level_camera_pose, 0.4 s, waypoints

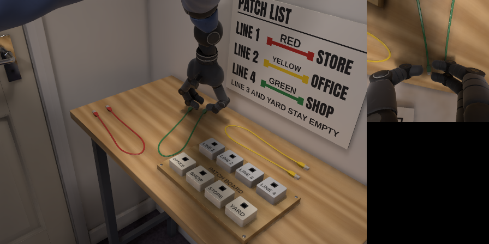R 67 573 947, 0 98 18, -86 -9 51, 17, tips 0 -21 158, 15 18 160, -15 18 159. Base. Camera 605, 0 55 83, 100 -1 0
R517643487500598518414491551017t500500500i500500500m500500500 B500500500

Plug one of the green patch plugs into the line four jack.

R517646489500598519414491550017t500501500i500501500m500501500
